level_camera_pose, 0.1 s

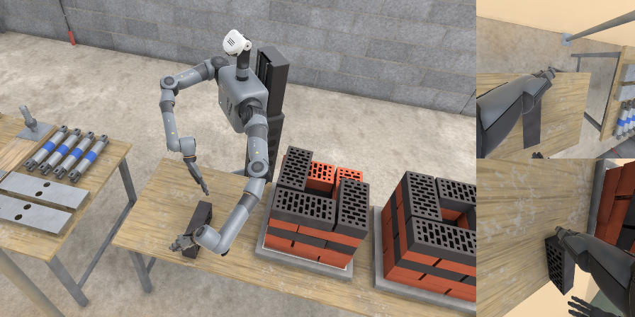R -195 1289 1031, -45 62 -65, 84 54 -6, 28, tips 58 103 74, 33 143 97, 6 153 101, -22 144 97. L -199 1214 753, -54 20 81, 14 -94 33, 28, tips 58 -103 74, 33 -142 97, 6 -153 101, -22 -144 97. Base. Camera 1455, 3 72 69, 100 -5 0
R451822508455562435584554494028t500500500i500500500m500500500r500500500 L450804438446520581514406533028t500500500i500500500m500500500r500500500 B500500500

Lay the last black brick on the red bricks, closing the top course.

R451823508455562435584554494028r500500501 L450804438446521581514407533029i500501500m500501501
